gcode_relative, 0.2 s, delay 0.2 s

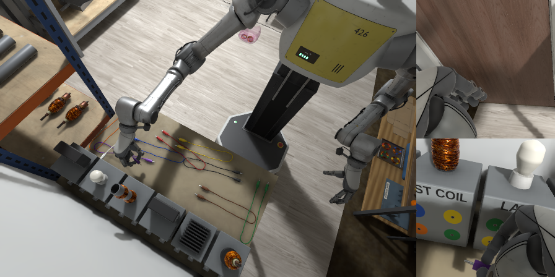R 647 -440 863, 5 38 -92, 97 -22 -3, 0, tips 18 40 122, 19 62 123, 7 49 67, -11 47 60. L 332 326 849, 12 -17 -98, -82 -58 0, 104, tips 9 10 133, 25 -112 135, 7 -113 135, -11 -113 131. Base. Camera 763 -117 1720, -38 -12 -92, -48 88 8

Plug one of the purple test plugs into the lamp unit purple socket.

T1 G91 G1 X-1.7 Y-10.9 Z2.6 A0.0 B-0.5 C-11.8 S0.0
T1 M100 (thumb) 0.5 3.0 -2.1
T1 M100 (index) 0.7 -3.0 -2.6
